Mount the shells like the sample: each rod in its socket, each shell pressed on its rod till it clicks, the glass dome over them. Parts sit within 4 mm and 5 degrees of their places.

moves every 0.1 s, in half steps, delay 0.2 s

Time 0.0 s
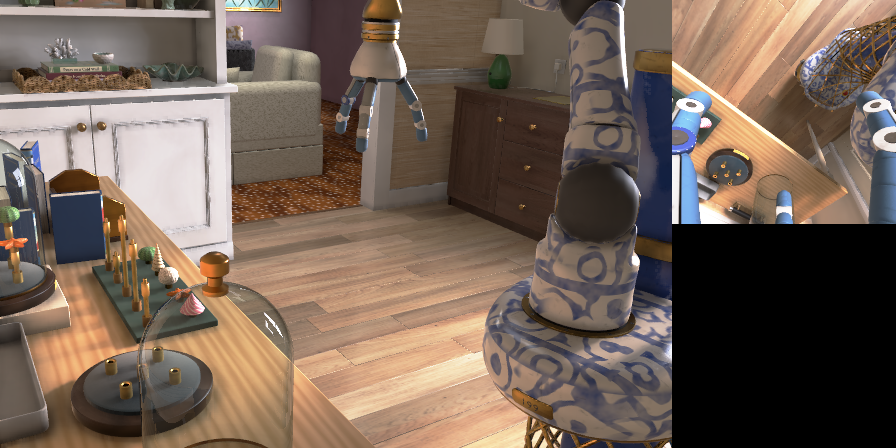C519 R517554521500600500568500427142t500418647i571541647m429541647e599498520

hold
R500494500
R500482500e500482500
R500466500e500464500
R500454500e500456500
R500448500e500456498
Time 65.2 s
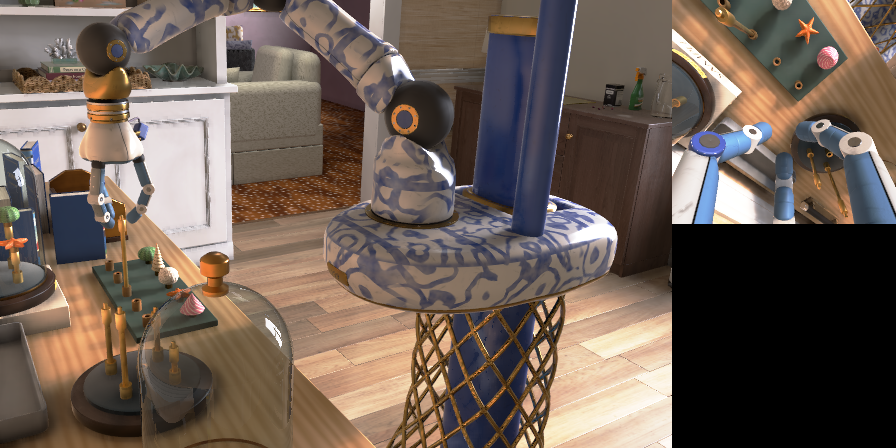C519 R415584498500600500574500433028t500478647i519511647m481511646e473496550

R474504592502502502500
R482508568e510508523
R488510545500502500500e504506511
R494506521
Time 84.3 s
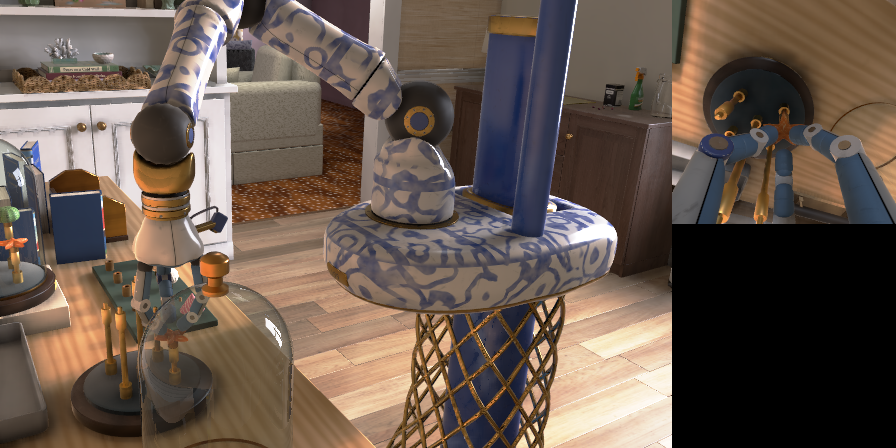C519 R448605449500600499541500409015t500485646i512507647m485509647e462502519

Rt500501502i499500502m501499502
Rt500503501i496498501m503498501
Rt500505500i495497500m505497500
Rt500505500m505497500
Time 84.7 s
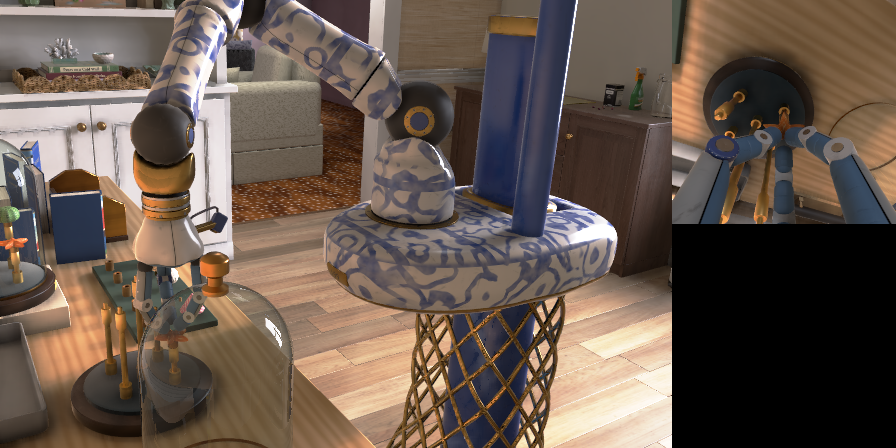C519 R448605449500600499541500409007t500489647i508505647m488507647e462502519

Rt500506499m505497499
R500502500t500505499m506497499
R500508500t500505498i493496496m506497497
R500514500t500505497e499500492
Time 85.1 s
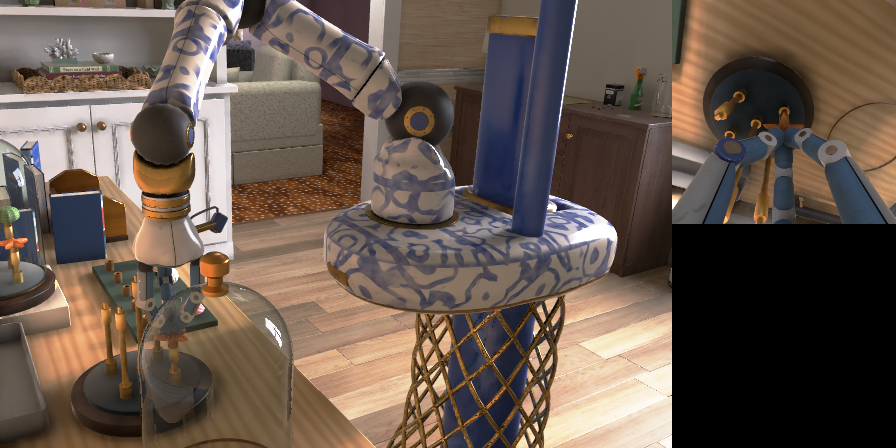C519 R448605449500600499541500409000t500492648i506504648m492505647e462502519

R500516500
R500520500t500510495i488492492m512493493
R500528500t500521488i475484480m525486481
R500532502t500530479i465478465m535480467
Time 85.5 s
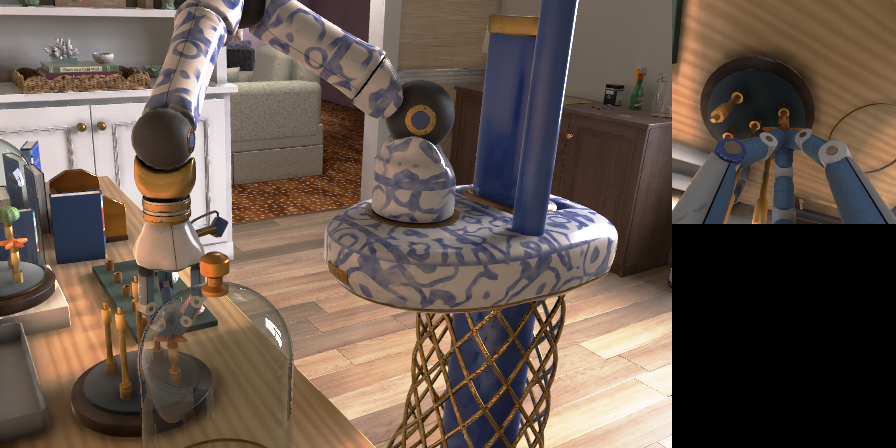C519 R448606449499600499541499409000t500493647i505504648m492504647e462502518

Rt500530478i464477464m535480466
hold
Rt500528479
hold
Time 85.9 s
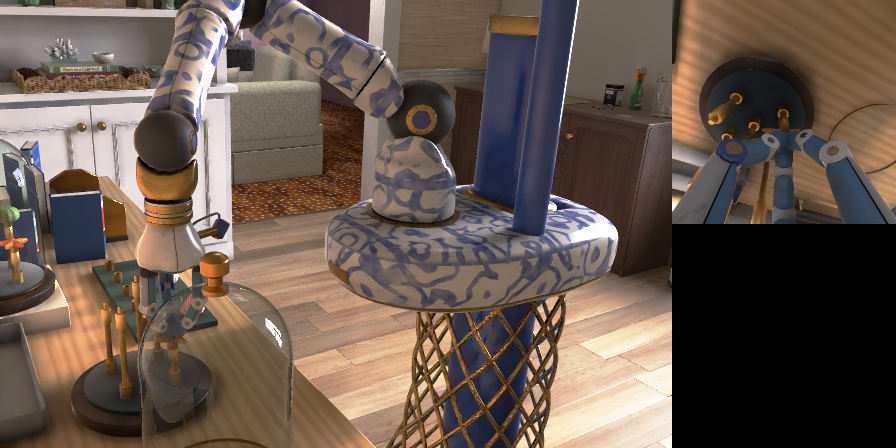C519 R448607449499600499541499409000t500495646i504505647m494503646e462502518

R498528502i465478465
R498516502
R498500502
R498478500
R501458504
R505458519
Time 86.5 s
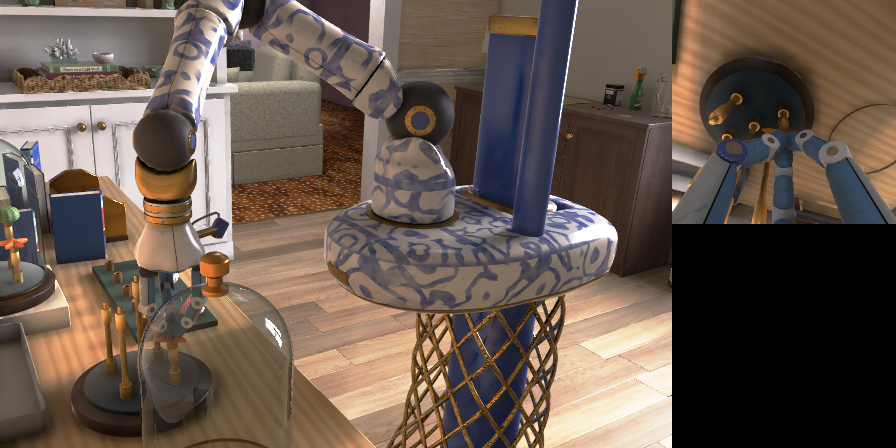C519 R448607449499600499541499409000t500496646i504505647m494503646e462502518

R509472541500502500500t500527480i466478466m534481468
R506484570500504500500t500515488i478485479m523487480
R500490593502506500500t500491498i504500495m498501496
R490496601502506500500t500476501i523511500m479512501
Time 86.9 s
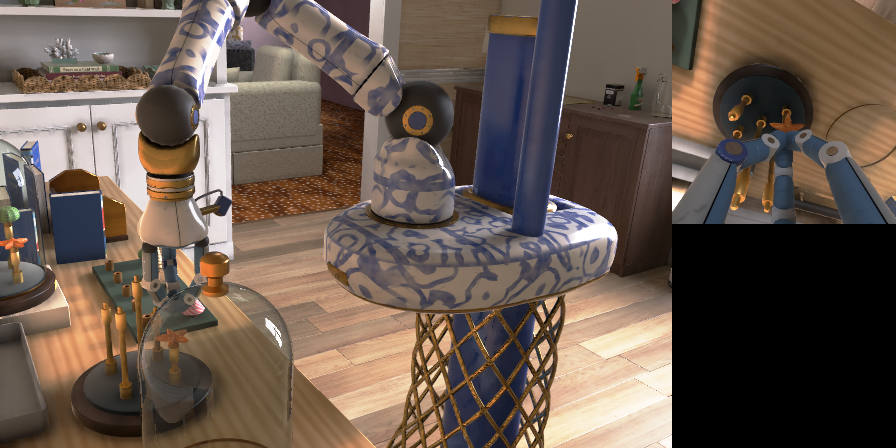C519 R449599453499600499541500409000t500495646i504505647m494503646e466497524

R477504602500506500500t500478501i525513501m477515501
R469510601500506498500t500479502i521512503m480513503
R465512600502506498500
R460514596502504500500e524504553
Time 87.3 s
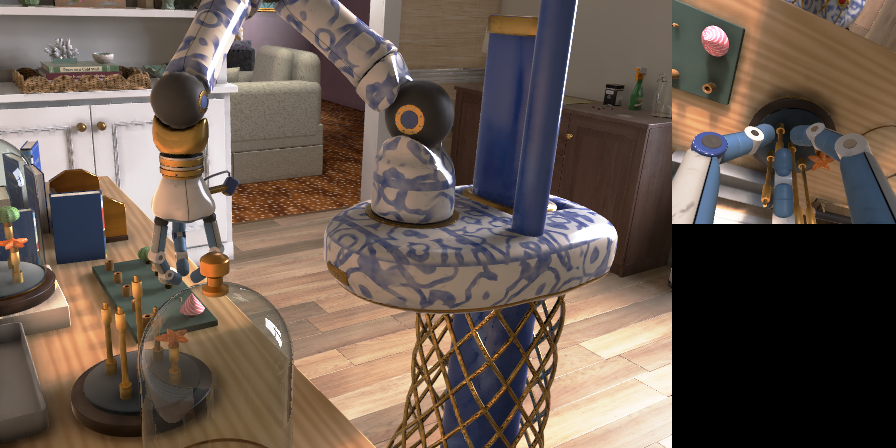C519 R447598475499600499537500407029t500477646i519511646m481511646e472492540

R458514597502504502500
R458514597502506502500
R458514595500506500500
R456514595500506500500
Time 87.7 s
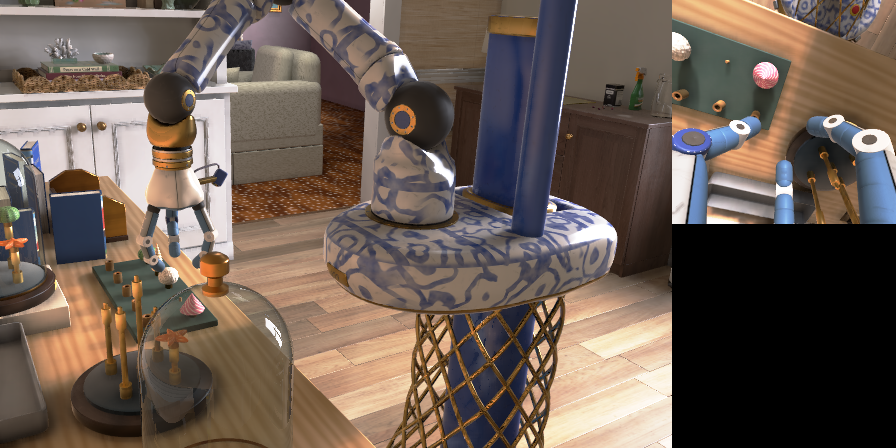C519 R438601497499600500533500406051t500466646i529517647m471517647e477494553

R456514595502506500500
R456514595502506502500
R456514595500506502500
R458514595500506500500
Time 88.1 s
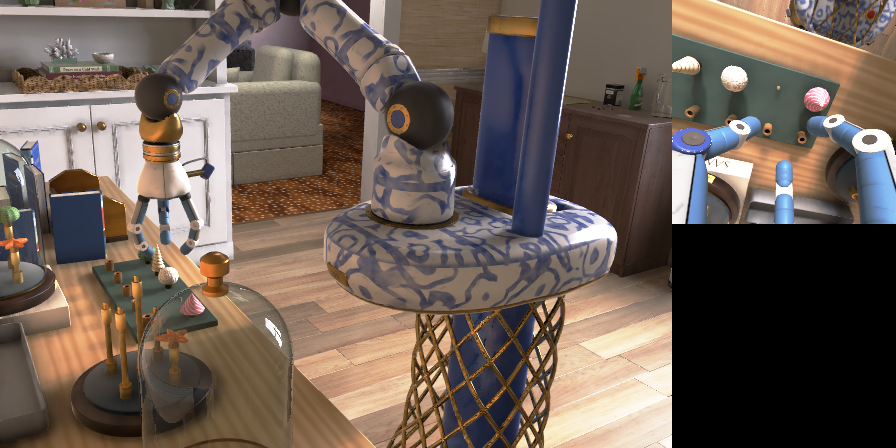C519 R429604518500600500529500404051t500466646i529517647m471517647e481499564

R456512595502506500500
R456514595502506502500e502526522
R456516593502506502500
R459516589500504502500
